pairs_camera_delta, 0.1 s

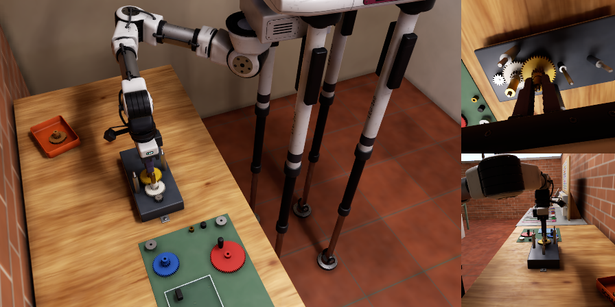R -230 35 1201, -2 69 72, -39 -67 63, 13. Base. Camera 1850, 1 -69 -73

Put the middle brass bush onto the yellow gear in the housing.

position x=+0 y=+1 z=+1 grip=+12 | base forward=+0 left=+0 turn_left=+0.0
